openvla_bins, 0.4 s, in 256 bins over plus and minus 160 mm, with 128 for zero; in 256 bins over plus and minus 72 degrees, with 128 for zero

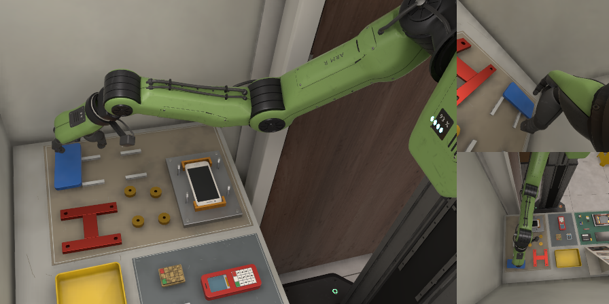R -316 -12 1036, -13 36 93, -98 13 -18, 45, tips 15 6 124, 15 88 125, 6 44 74, -10 40 66. Base. Camera 1706, 11 -66 -74

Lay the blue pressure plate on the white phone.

101 141 146 125 129 128 120 128 128 128 128 128 128 128 128 128 128 128 128 128 128 128
